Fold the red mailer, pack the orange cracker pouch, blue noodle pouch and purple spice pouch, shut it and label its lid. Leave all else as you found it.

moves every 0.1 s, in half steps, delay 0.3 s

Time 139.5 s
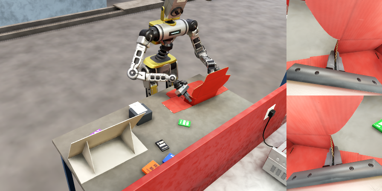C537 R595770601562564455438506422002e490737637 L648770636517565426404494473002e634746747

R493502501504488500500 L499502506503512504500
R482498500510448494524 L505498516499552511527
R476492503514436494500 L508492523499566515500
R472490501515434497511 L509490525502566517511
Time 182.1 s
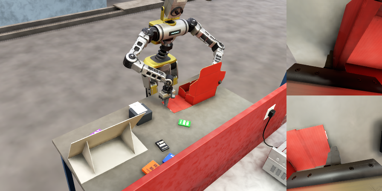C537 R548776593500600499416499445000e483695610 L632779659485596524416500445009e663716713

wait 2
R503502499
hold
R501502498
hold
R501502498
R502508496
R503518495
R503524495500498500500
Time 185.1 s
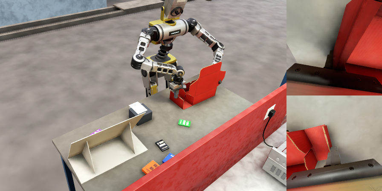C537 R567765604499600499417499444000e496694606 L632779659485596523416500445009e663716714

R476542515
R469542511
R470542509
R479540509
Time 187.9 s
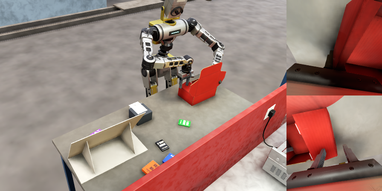C537 R583755625500600499418499443056e514695605 L632779659485596523417500445009e663716713

hold
R504516500
R508532502500500500494
R509540505
R505540503500500500488
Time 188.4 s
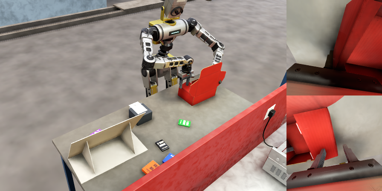C537 R583755625500600499418500443056e514695605 L632779659485596523417500445009e663716713

R503540499502500501500 L493514510513502509500
R499540497503500504496
R497538501511500508500
R495538504520500513494
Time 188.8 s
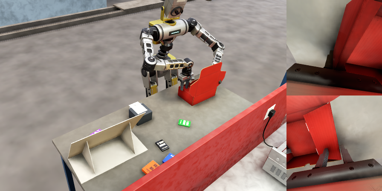C537 R584762626500600499418500443038e516698606 L632779659485596523417500445009e663716714

R494536503525500518500
R490536502527500521492
R488534501526500519500
R489534503524500515478
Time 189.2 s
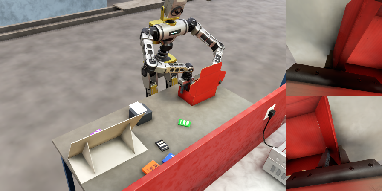C537 R584770627495600507418500443029e518702607 L632779659485596523417500444009e663716714

R490526502514500512500
R497520505
R495520504
R494520503
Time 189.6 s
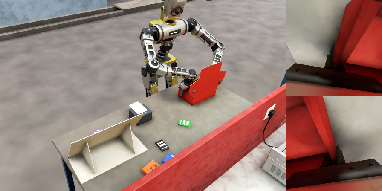C537 R582775626483595525417500444009e521706609 L632779659485596523417500445009e663716714

hold
hold
hold
R494526503503500504508
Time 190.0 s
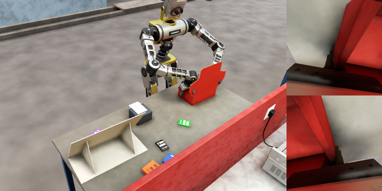C537 R582775626482595527417500444008e522706609 L632779659485596523417500445009e663716714

R494532503
R494538503e504510505
R497530501500498500508
R496534503
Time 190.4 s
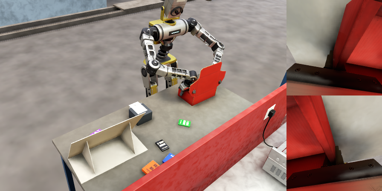C537 R582775626482595527417500444009e522706609 L632779659485596523417500445009e663716714

R495538504504500505500
R494542503
R493544505
R492542507
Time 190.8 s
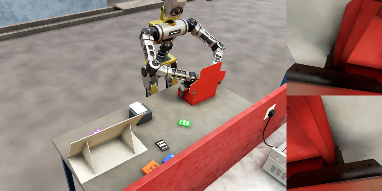C537 R582778626483595525417500444010e522706609 L632779659485596523417500444009e663716714

hold
hold
hold
R490514510517500511524 L490498510515500510525
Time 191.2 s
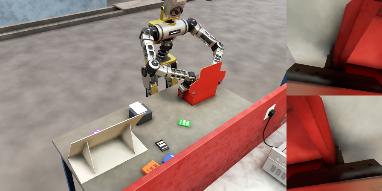C537 R582779625485597521417500444010e522707609 L632779659485596523417500444009e663716713

R491488509515500510500 L488482510513498509500
R495462504504500505500 L494464503504498502500
R502438496490500493500 L502444496491500495500
R507422490479500484500 L506436492483500489500
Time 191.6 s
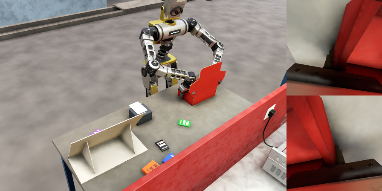C537 R582779626485596522418500443027e521707609 L632779659484596524417500444027e663716713

R504418488475500482504e471450482 L507434490478500486500
R482424488474500484500 L506428492473500483500e525462518
R455434487478500486508 L508422493470500480524e524462519
R415454482487500491500 L507422495468500479500
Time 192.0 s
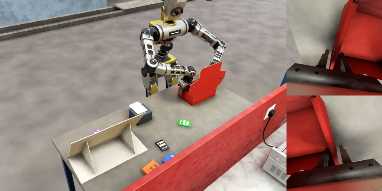C537 R582767625489598515418500443034e518701607 L632768659487597519417500443034e666712715

R379472476495500497504 L509424496467500478540
R365480478500500500500 L509432496470500480530
R376484482 L509440496474500481536
R424492489 L511438497472500481500
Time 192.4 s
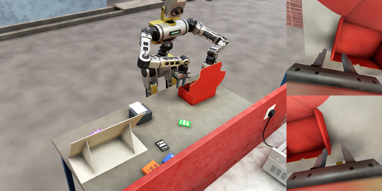C537 R576754622499600500418500443046e503692605 L633754657500600500417500444049e670705720

R472498497 L512434495470500480500
L509458496480500487500
L503486499
hold
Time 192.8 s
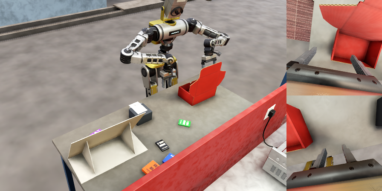C537 R548750618501600499417500444050e477687612 L635737656517595475417500444110e673700723

hold
hold
B499500496
L500502500 B498500490
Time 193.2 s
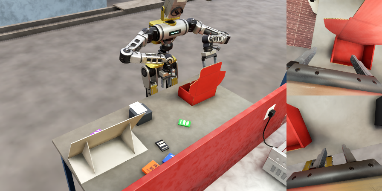C537 R548749618500600499418500443050e476687612 L636731656523591466417500444110e674698724

B496500483
B495500475
B494500468
L498500499 B492500461
B491500455
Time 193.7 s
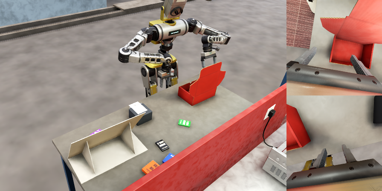C537 R546750618500600499416499445050e473687615 L635731655522591466416500445110e674698721

R497500501 L498500499 B490501449
B488501443
B487501438
R499500502500502500500 B486501433
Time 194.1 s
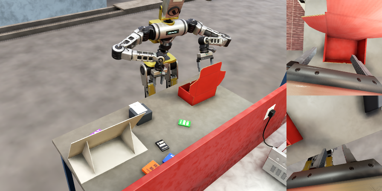C537 R532750622500600499410500456050e460687627 L624732648518591464410500456110e671698710

B486501429
B485501425
B484501422
B484501420
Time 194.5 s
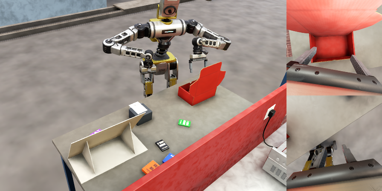C537 R511750633500600499404500473050e442687650 L608732640511591461404500473110e665698692

B484501418
B483501417
B483501416
B483502416
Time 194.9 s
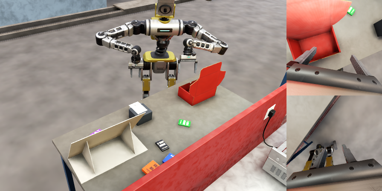C537 R489750650500600500400500497050e426687684 L585732635501591460400500496110e653698673

L500500500500502500500 B483502416
B483501418
B484501420
B484501423
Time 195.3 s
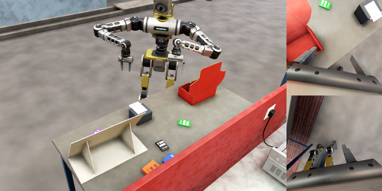C537 R473750671500600500402500519050e418687723 L562732636492591460402500518110e634698655

B485501426
R500500500 B486501430
B487501434
B487501439
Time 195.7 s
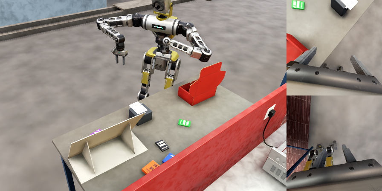C537 R459750701499600500411500545050e420687761 L536732643482592464411500545110e613698643

B488500444
B490500450
B492500456
B493501463
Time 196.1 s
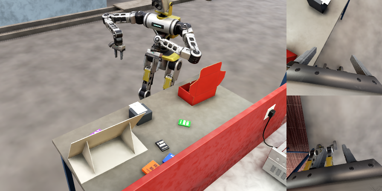C537 R455750722499600500420500560050e428687792 L520732651475591468420500560110e594698637

R501500498 B494500469
R501500498 L503500499500498500500 B495500476
B496500484
R499500497500498500500 B498500491
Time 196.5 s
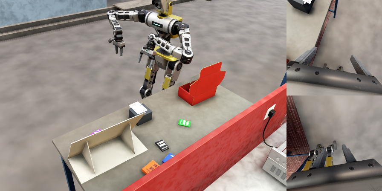C537 R455750742499600500431500572050e437687811 L507732661471591472431500572110e581698635

hold
hold
hold
hold
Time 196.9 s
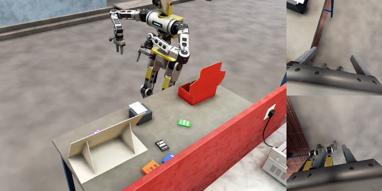C537 R455750748499600500434500575050e441687818 L504731665470591473434500575110e575698635

hold
B502500500
B507500501
B513500501
B519500501
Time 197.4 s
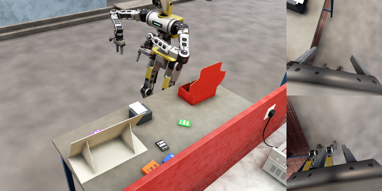C537 R455750748499600500434500575050e441687818 L504732665469591474434500575110e575698635

B525500502
B530500503
B535500503
B540500503
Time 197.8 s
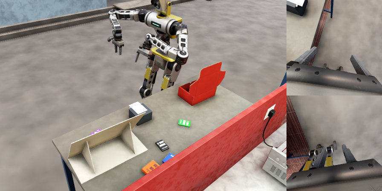C537 R451750744499600500434500575050e437687814 L500731661469591473434500575110e572698632

B544500504
B548500504
B553500505
B557501505
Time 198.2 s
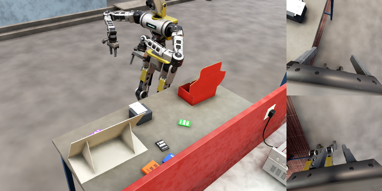C537 R440749734499600500433500574050e426687804 L490731651470591473433500575110e562698623

B561501505
B563500505
B566500506
B569500506
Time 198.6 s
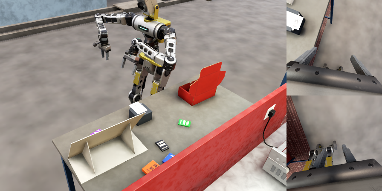C537 R426749720499600500432500574050e408687787 L477731638470591473432500574110e547698608

B571501506
B572501506
B573500507
B574500507
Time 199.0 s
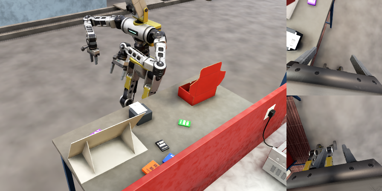C537 R403750696499600500431500572050e386687766 L455731615471591472431500572110e528698589

B575500506
B574501506
B574501506
B573501506
